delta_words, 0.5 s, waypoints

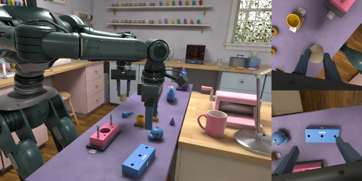R 56 254 543, 0 100 0, -24 0 -97, 84. L -50 276 857, 0 100 1, -100 0 1, 31. Base. Camera 1212, 1 29 96, 100 -3 0

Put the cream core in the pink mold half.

R right 0 L left 47 up 8 near 142 ccw 7 close 8 B500500500
